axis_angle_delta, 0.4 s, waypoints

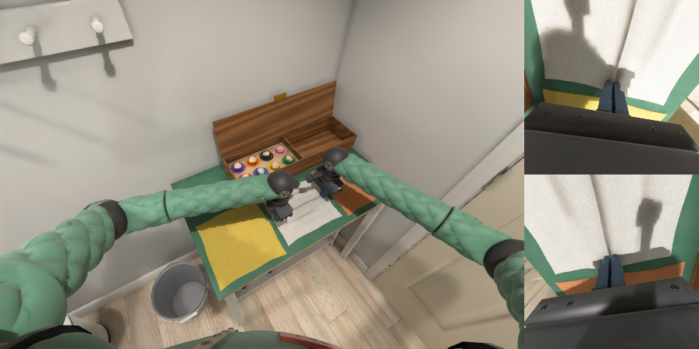R 704 -229 14, 0 0 -100, 85 53 1, 2. L 590 -39 13, 0 0 -100, -85 -53 0, 2. Base. Head 2 50. Camera 139 1 813, 64 2 -77, 3 -100 0

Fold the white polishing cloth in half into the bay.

right position: 0.0 0.0 0.6; rotation: 0.34 0.91 0.23 0.5; gripper: 0.0
left position: 0.0 0.0 0.4; rotation: -0.46 0.89 -0.05 0.2; gripper: 0.1
base: 0.0 0.0 0.0
